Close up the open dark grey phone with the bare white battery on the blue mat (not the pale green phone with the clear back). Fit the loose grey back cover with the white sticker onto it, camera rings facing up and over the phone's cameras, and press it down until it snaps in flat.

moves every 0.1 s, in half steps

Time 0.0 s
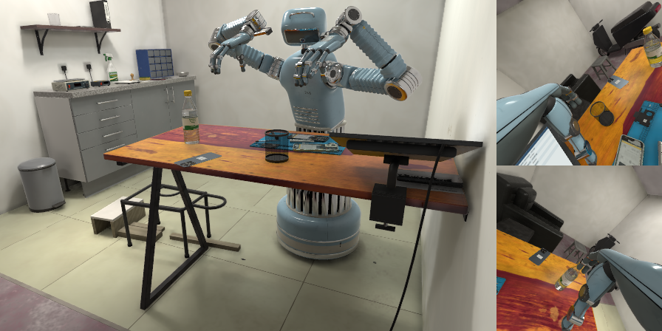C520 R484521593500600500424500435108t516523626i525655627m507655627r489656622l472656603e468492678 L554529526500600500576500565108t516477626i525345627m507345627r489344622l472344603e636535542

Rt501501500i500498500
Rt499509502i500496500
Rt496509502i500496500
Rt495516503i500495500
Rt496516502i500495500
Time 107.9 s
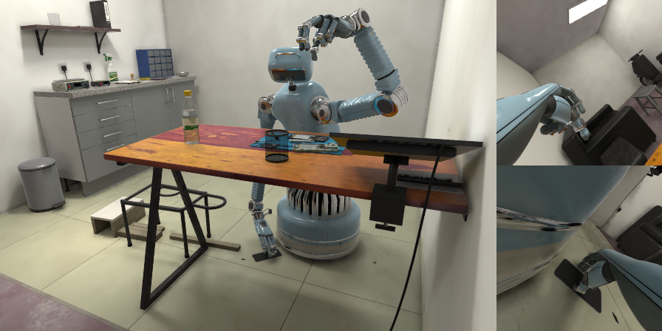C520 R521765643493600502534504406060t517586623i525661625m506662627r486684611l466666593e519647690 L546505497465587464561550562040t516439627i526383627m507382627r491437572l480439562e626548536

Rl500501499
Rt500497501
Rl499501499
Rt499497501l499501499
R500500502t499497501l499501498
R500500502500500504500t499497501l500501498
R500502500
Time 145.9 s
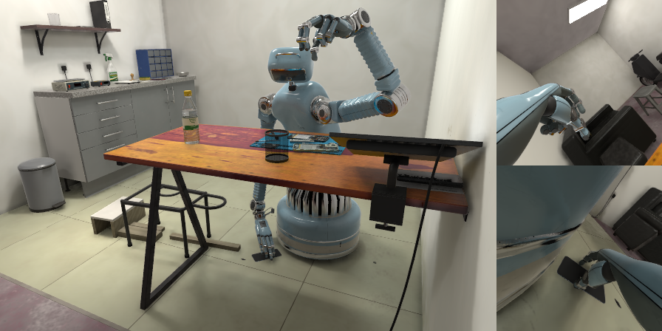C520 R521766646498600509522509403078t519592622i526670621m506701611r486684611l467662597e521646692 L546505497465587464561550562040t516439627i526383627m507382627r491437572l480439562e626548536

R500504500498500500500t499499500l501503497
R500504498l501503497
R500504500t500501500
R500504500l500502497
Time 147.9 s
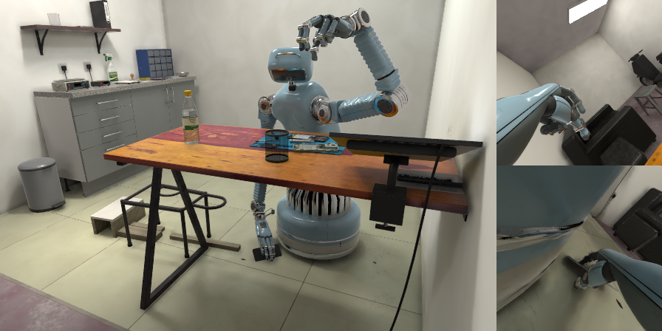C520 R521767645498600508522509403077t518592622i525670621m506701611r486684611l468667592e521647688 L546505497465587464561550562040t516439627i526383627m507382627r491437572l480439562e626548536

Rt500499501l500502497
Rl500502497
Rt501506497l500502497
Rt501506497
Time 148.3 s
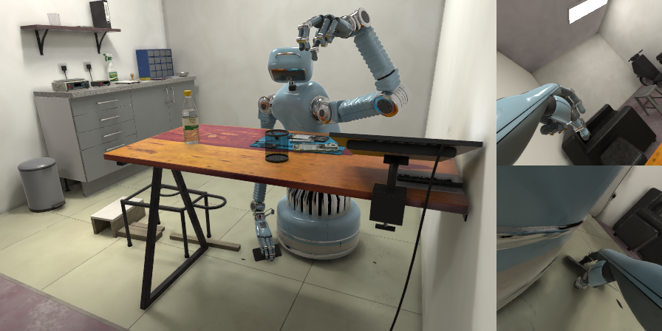C520 R521767645498600508522509403075t519594621i525670621m506701611r486684611l468665593e520647687 L546505497465587464561550562040t516439627i526383627m507382627r491437572l480439562e626548536

Rt501506497l500502497
Rt501504498l500502497
Rt501503498
Rl500502497
Rl500502497
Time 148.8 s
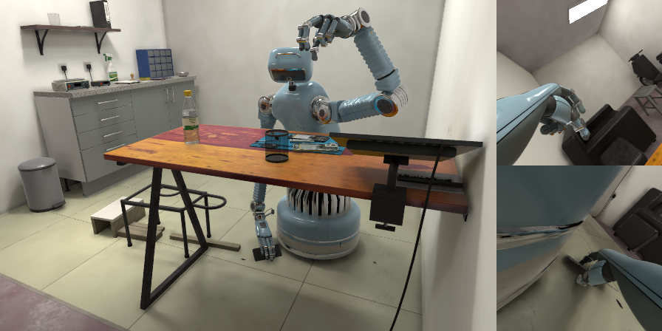C520 R521767645498600508522509403069t520600617i525670621m506701611r486684611l468663595e520647687 L546505497465587464561550562040t516439627i526383627m507382627r491437572l480439562e626548536

Rt500503498
Rt501504497l500503497
Rl500503497
Rt501503498
Rt501503498l500502497
Rt501503498
hold
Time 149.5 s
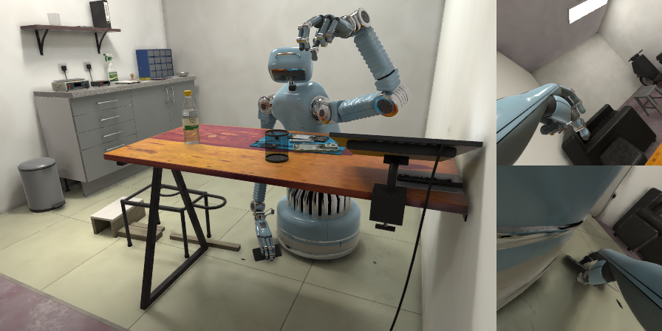C520 R521767645498600508522509403063t522607613i525670621m506701611r486684611l468665593e520647687 L546505497465587464561550562040t516439627i526383627m507382627r491437572l480439562e626548536

Rt500501499l500502497
R500500502
Rt500500499l500502497
R500498500t500501499l500502497
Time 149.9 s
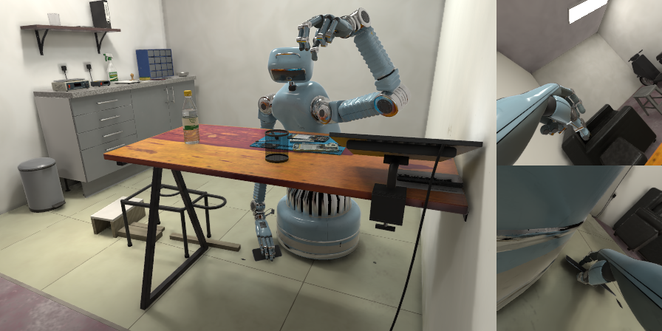C520 R521767646498600509522509403062t522607612i525671621m506701611r486684611l468664594e521647689 L546505497465587464561550562040t516439627i526383627m507382627r491437572l480439562e626548536

R498496498t500501499
R500492498500498498500t500502499l500503497
R502492496t500501499l500503497
R500490494500498496500
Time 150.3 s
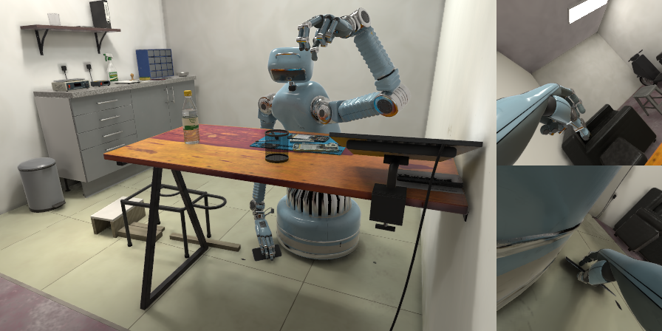C520 R521766645499600509523509403060t522609610i525670621m506701611r486684611l468666592e520646692 L546505497465587464561550562040t516439627i526383627m507382627r491437572l480439562e626548536

R502490490498496494500l500502497
R502490490498496492500
R500492490498496492500
R500492490498494492500l500502497
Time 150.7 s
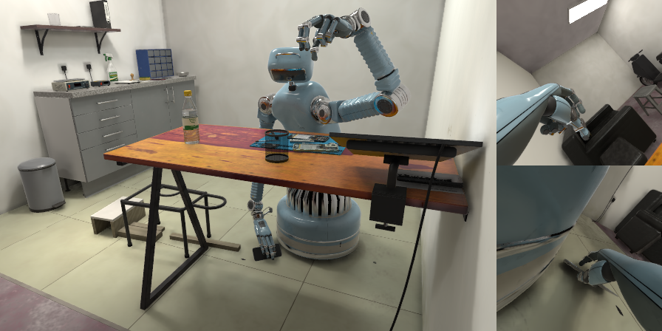C520 R522764643504600508527507404060t522609610i525670621m506701611r486684611l468665593e518646692 L546505497465587464561550562040t516439627i526383627m507382627r491437572l480439562e626548536

R503494488498494492500
R503494488498496492500l500502497
R502496490498496494500l500502497
R500496492500498494500
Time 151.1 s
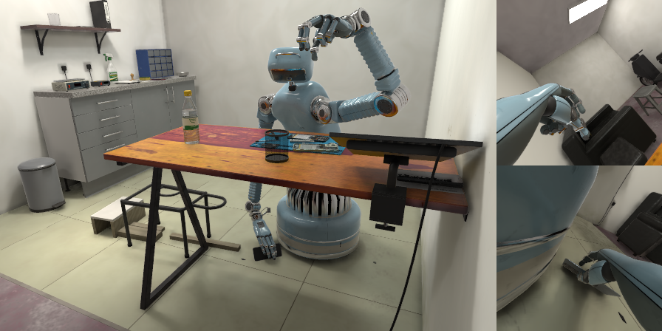C520 R522763640509599507530504405060t522609610i525670621m506701611r486684611l468664595e515646689 L546505497465587464561550562040t516439627i526383627m507382627r491437572l480439562e626548536

Rl500503497
Rl500503497
hold
Rl500502497
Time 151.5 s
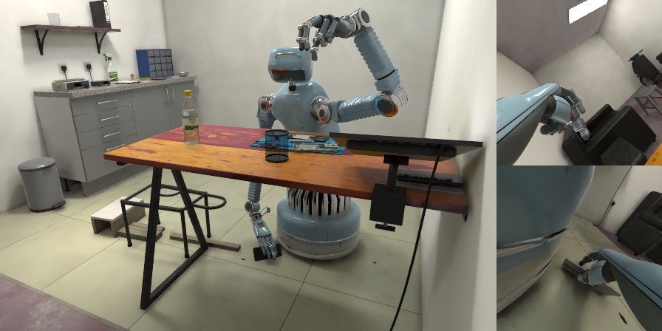C520 R523763640511599508530504405060t522609610i525670621m506701611r486684611l468666593e514646689 L546505497465587464561550562040t516439627i526383627m507382627r491437572l480439562e626548536

Ri500495503m500496503
Ri501495503m501495505l500502497
Ri501495503m502495505
Ri501495503m502495505l500502497
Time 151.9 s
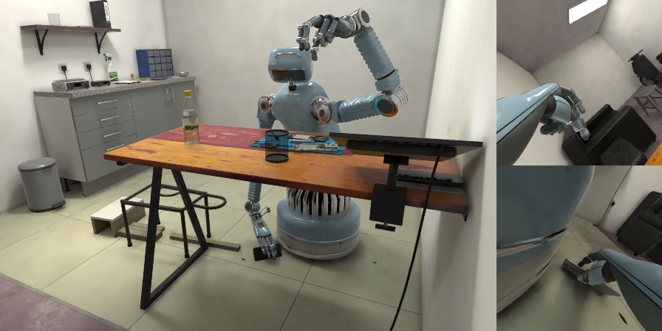C520 R523763640510599508530504405055t522609610i526664625m507696616r486684611l468665594e514646689 L546505497465587464561550562040t516439627i526383627m507382627r491437572l480439562e626548536

Ri500495503m501495505l500502497
Ri500496502m500495504
Rm500495504l500503497
Ri500498500m500495504l500503497
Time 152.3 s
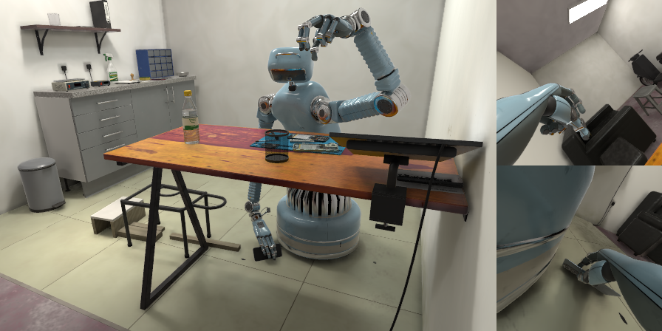C520 R523763640511599508530504405049t522609610i526660627m507689621r486684611l468665593e514646688 L546505497465587464561550562040t516439627i526383627m507382627r491437572l480439562e626548536

Rm500495504
Ri500498500m500495504l500502497
Ri500498501m500494504
Ri500498501m500494504l500502497
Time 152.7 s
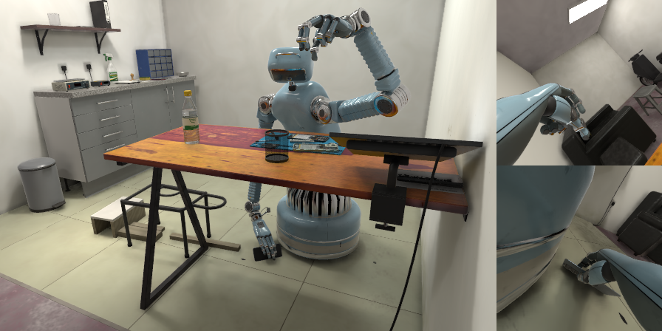C520 R523763640511599508530504405045t522609610i525657628m507683626r486684611l468666592e514646688 L546505497465587464561550562040t516439627i526383627m507382627r491437572l480439562e626548536

hold
Ri500498500m500496502l498503497
R502498496m500497501
R502498494500500498500i500498500m500497501
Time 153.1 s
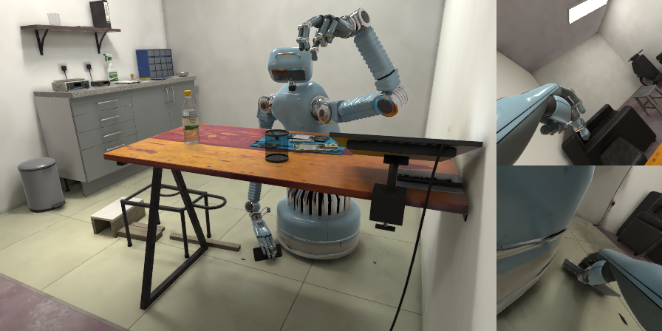C520 R523762640511599508530504405041t522609610i525655628m507678629r486684611l467668590e515646689 L546505497465587464561550562040t516439627i526383627m507382627r491437572l480439562e626548536

R502498494500502498500i500498500m500497501l498500500
R502496492500502498500i500497500m500497501
R502496492500502496500m500497501
R502496492500502496500i500497500m500497501
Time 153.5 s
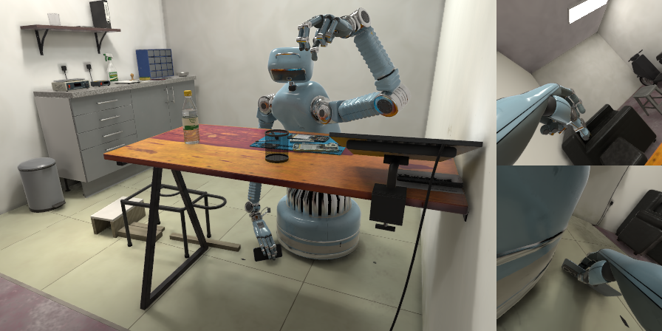C520 R523762638513599508529504404038t522609610i525652628m507674630r486684611l465668590e514646688 L546505497465587464561550562040t516439627i526383627m507382627r491437572l480439562e626548536

R502498492500502496500i500497500
R502498494i500497500m500498500
R502498494500502498500i500497500m500498500
R502498496i500497500m500498500
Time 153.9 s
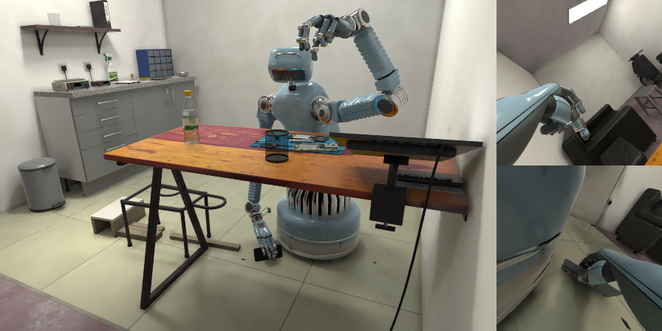C520 R524762637515599508528504404034t522609610i525647628m507671631r486684611l465668590e514646688 L546505497465587464561550562040t516439627i526383627m507382627r491437572l480439562e626548536

Ri500497500m500497500
Ri500497500m500497500
R500500500m500497500
Ri500497499m500497500
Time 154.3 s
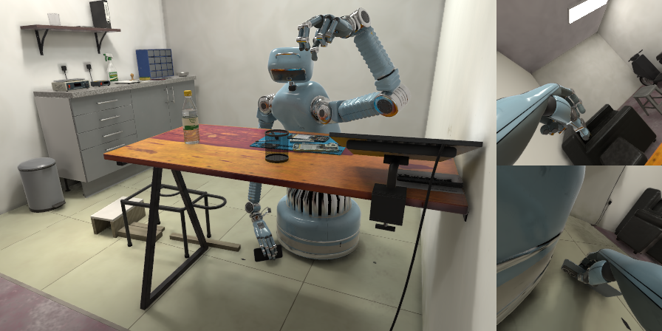C520 R524761637515599508528504404030t522609610i525644628m507667631r486684611l465668590e514646688 L546505497465587464561550562040t516439627i526383627m507382627r491437572l480439562e626548536

Rm500497500
Rm500497501
Rm500497500
Rm500501497
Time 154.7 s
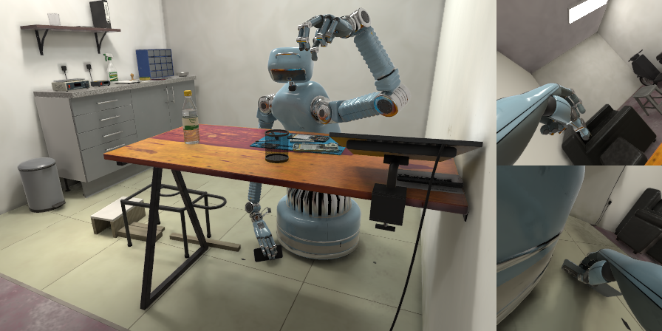C520 R524761636515599508528503404027t522609610i525642627m507663631r486684611l465668590e514646688 L546505497465587464561550562040t516439627i526383627m507382627r491437572l480439562e626548536

Rm500494502
Rm500491503
hold
Rm500491503
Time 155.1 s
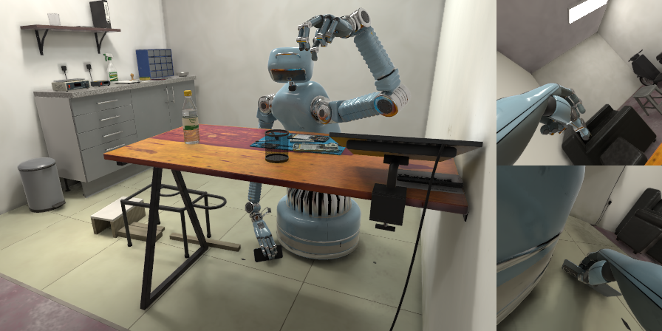C520 R524761636515599508528503404023t522609610i525642627m507655633r486684611l465668590e514646688 L546505497465587464561550562040t516439627i526383627m507382627r491437572l480439562e626548536

Rm500491502
Rm500491502
Rm500491502
Rm500491501
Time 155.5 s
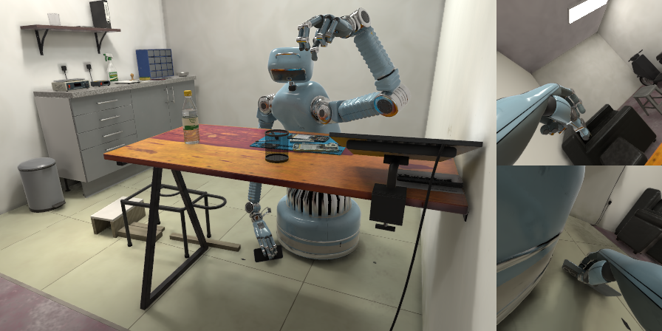C520 R524761636515599508528503404018t522609610i525642627m507643636r486684611l465668590e514646688 L546505497465587464561550562040t516439627i526383627m507382627r491437572l480439562e626548536

Rm500491501
Rm500491501
Rm500491501
Rm501491500
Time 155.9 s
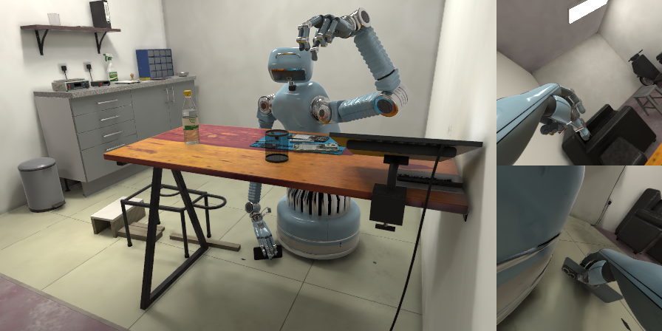C520 R524761636515599508528503404013t522609610i525642627m507634637r486684611l465668590e514646688 L546505497465587464561550562040t516439627i526383627m507382627r491437572l480439562e626548536

Rt500500499i500493501m500504497
Ri501491502m500499499
Ri503491502
Ri502491501
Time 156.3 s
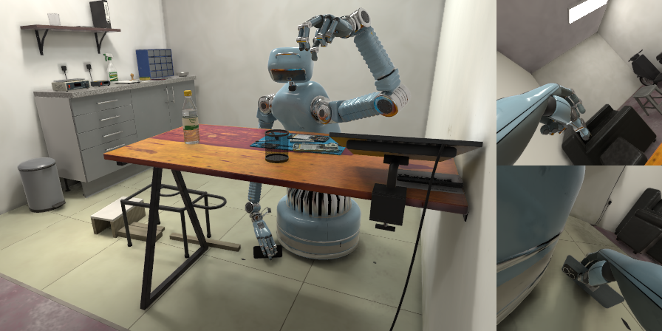C520 R524761637515599508528504404007t522609609i527633629m507632636r486684611l465667591e514646688 L546505497465587464561550562040t516439627i526383627m507382627r491437572l480439562e626548536

Ri500491501m500498500
Ri499491501
Ri499491500
Ri499491500
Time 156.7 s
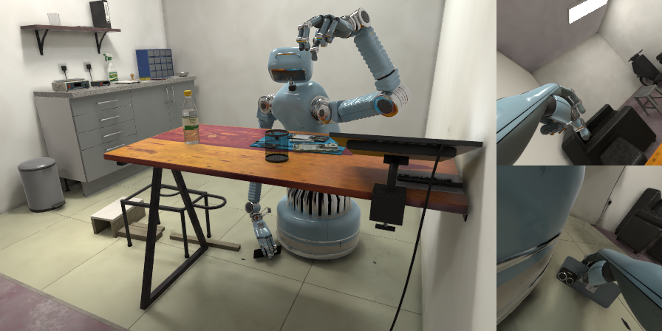C520 R524761636515599508528504404000t522609609i526621629m507631636r486684611l465667590e514646688 L546505497465587464561550562040t516439627i526383627m507382627r491437572l480439562e626548536

Ri499492500
Ri499492499
Rt500500501i499493499
Rt501502499i499493499
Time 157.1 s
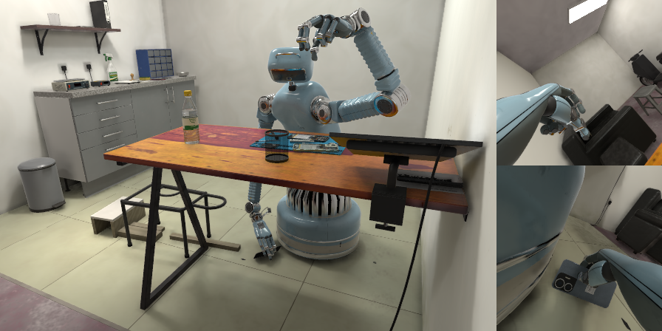C520 R524761636515599508528503404000t522609610i525613629m507631636r486684611l465667590e514646688 L546505497465587464561550562040t516439627i526383627m507382627r491437572l480439562e626548536

Rt501504497i499492499
Rt501504497i500492499
Rt501504497i501492499
Rt501504497
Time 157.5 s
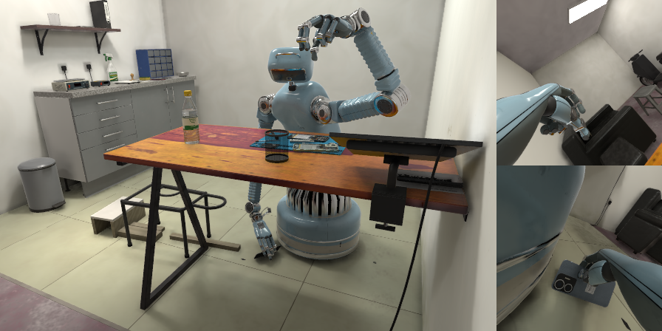C520 R524761636515599508527504404000t523610609i526612629m507631636r486684611l465668590e514646688 L546505497465587464561550562040t516439627i526383627m507382627r491437572l480439562e626548536

hold
hold
Rt500503498
hold
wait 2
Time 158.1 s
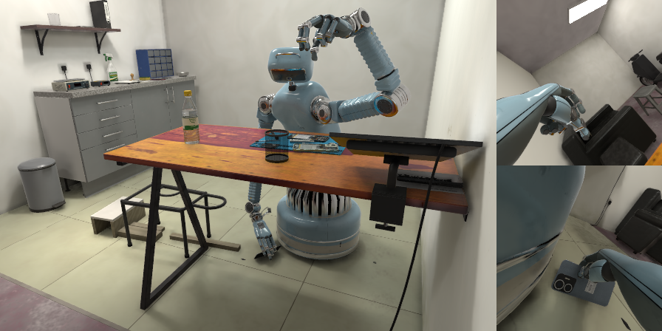C520 R524761636515599508527504404000t523611609i527612629m507631636r486684611l465668590e514646688 L546505497465587464561550562040t516439627i526383627m507382627r491437572l480439562e626548536

hold
R500498500
R500494500
R500490500
